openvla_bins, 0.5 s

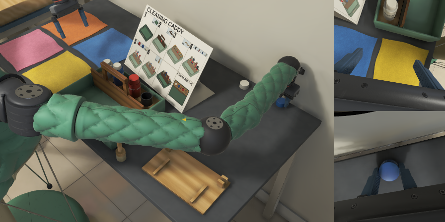R 482 -41 1564, 12 59 80, 71 51 -49, 40. L -393 -348 1582, 30 83 47, -68 53 -50, 110. Base. Camera 1929, 0 -69 -72

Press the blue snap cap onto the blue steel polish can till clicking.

96 106 89 128 128 128 69 128 128 128 128 128 128 255 128 128 128
